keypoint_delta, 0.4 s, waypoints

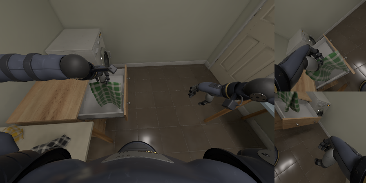R 307 417 241, 0 100 0, -51 0 86, 40, tips 14 19 124, 21 74 125, 4 75 125, -12 75 122, -28 77 109. L -169 377 320, 0 100 0, 1 0 -100, 0, tips 17 -46 121, 23 -61 126, 4 -60 125, -13 -55 122, -28 -56 110. Base. Head 0 55. Camera 1468, 0 82 57, 100 0 0

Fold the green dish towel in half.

R500499497497500505502500497t500500500i500500500r500500500l500500500 L500499497499500501499499501t503471483i497521490m501511495r501500500l500500500 B507500501 E500500
